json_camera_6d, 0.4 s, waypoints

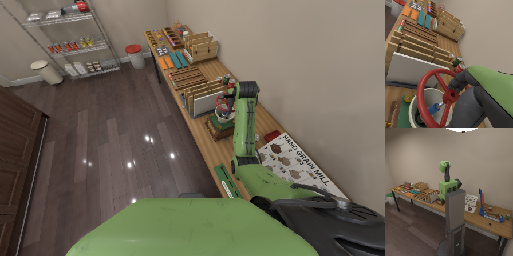R 197 -122 692, 3 54 84, 10 -84 53, 77, tips 15 0 124, 24 92 125, 7 93 125, -10 43 56. Base. Head 0 58. Camera 803, 0 -53 -85
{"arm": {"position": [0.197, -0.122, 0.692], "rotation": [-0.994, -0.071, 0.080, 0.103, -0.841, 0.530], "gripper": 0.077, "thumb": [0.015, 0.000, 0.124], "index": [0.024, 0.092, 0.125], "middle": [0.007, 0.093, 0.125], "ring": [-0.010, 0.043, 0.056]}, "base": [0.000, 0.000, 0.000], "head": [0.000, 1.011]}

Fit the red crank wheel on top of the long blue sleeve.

{"arm": {"position": [0.198, -0.117, 0.698], "rotation": [-0.994, -0.071, 0.082, 0.104, -0.843, 0.528], "gripper": 0.063, "thumb": [0.018, 0.033, 0.122], "index": [0.023, 0.075, 0.125], "middle": [0.006, 0.076, 0.123], "ring": [-0.010, 0.043, 0.056]}, "base": [0.000, 0.000, 0.001], "head": [0.000, 1.011]}
